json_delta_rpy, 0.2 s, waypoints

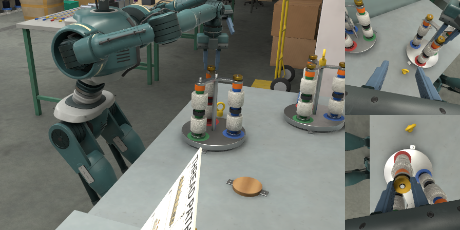R 411 105 258, 0 0 -100, 93 36 0, 31. L 401 347 338, 47 -57 -67, -77 -64 0, 55. Base. Camera 773 -1268 698, -32 85 -41, 94 35 0

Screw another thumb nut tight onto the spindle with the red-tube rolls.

{"right": {"position": {"x": 0.0, "y": 1.1, "z": 0.0}, "rotation": {"roll": 0.3, "pitch": -0.4, "yaw": -25.5}, "grip": 0.01}, "left": {"position": {"x": 0.0, "y": 0.1, "z": -0.1}}, "base": {"forward": -0.1, "left": 0.1, "turn_left": 0.0}}
